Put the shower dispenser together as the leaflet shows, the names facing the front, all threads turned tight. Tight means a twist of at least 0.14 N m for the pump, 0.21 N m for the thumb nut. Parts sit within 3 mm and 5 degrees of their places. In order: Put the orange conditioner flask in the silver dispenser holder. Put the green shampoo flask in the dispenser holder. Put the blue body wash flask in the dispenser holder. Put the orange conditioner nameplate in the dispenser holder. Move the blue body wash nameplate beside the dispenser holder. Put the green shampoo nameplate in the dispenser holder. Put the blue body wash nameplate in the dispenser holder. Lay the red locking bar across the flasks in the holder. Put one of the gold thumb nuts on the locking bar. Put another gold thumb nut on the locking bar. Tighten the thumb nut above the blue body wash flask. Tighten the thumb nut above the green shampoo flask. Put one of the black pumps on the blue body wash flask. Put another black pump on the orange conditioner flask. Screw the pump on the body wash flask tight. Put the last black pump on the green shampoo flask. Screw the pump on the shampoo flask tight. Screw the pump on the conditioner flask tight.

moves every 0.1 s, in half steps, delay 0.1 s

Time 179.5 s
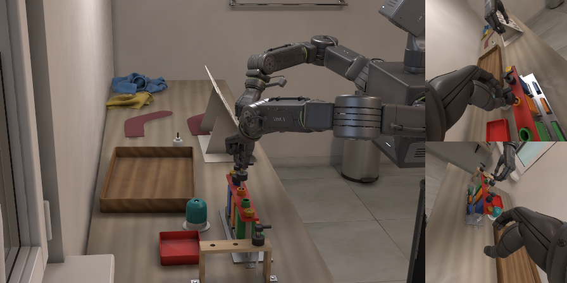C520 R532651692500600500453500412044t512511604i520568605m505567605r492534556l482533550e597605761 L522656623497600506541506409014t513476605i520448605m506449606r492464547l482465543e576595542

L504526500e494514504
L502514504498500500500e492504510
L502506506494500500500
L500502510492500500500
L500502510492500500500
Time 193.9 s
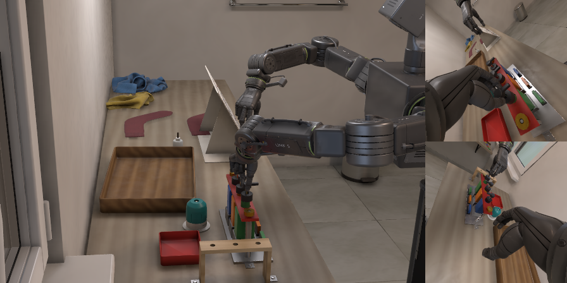C520 R532651692499600500453499412054t513506604i520573605m505572605r492534556l482533550e598606762 L525661605498600502513502401014t512475605i520448605m505449605r492464547l482465543e581604533

hold
hold
L502498498504500504500
L502498496508502506500
L500500496
L500502496
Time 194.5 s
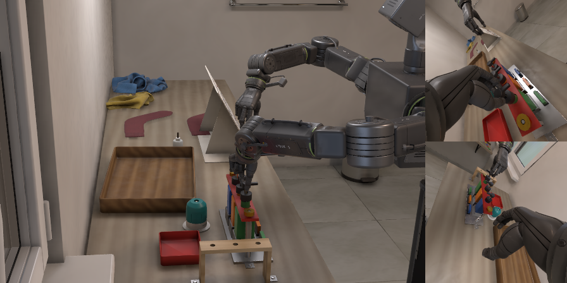C520 R532651692499600500453499412054t513506604i520573605m505572605r492534556l482533550e598606762 L524661606496600504513504401014t512475605i520448605m505449605r492464547l482465543e581605533

L500506498
L500508500
L502508504496500500500
L502504508494500500500
L502502510490500500500
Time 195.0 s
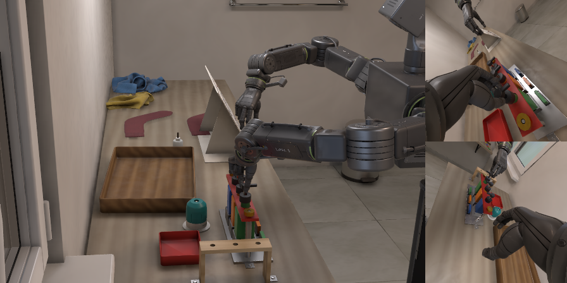C520 R532651692499600500453499412054t513506604i520573605m505572605r492534556l482533550e598606762 L524662606495600504512505401014t512475605i520448605m505449605r492464547l482465543e582606532

L502502510492500500500
L502504504492500500500
L502508500
L502514498
L502516498496500500500
